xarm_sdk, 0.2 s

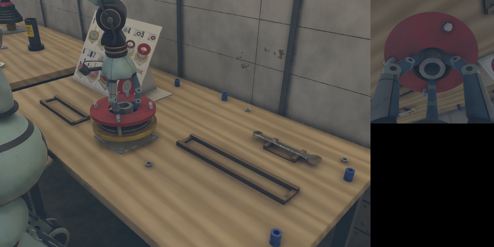R 285 -124 114, 4 3 -100, 86 51 5, 57, tips 0 -37 151, 32 18 152, -31 18 155. Base. Camera -210 -906 544, 60 64 -48, 72 -69 0
arm.set_servo_cartesian([284.5, -123.6, 113.5, 177.1, -0.1, 121.0])
arm.set_gripper_position(340)
arm.move_thumb(0.0, -36.8, 151.1)
arm.move_index(31.6, 18.0, 151.5)
arm.move_middle(-31.5, 17.7, 155.2)
base.move(0.0, 0.0, 0.0)

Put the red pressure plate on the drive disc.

arm.set_servo_cartesian([283.8, -122.8, 109.2, 177.1, -0.1, 121.0])
arm.set_gripper_position(850)
arm.move_thumb(0.0, -101.8, 134.1)
arm.move_index(99.3, 56.4, 125.1)
arm.move_middle(-102.4, 61.6, 119.1)
base.move(-0.1, -0.2, 0.0)
